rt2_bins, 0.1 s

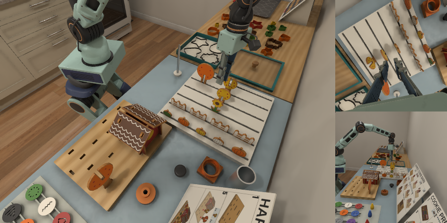R 618 -89 167, 2 -8 -100, -58 -81 5, 22. Base. Camera 512 -628 609, -12 60 -79, 98 21 0

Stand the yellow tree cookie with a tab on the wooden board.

0 137 139 126 131 129 137 215 128 128 128
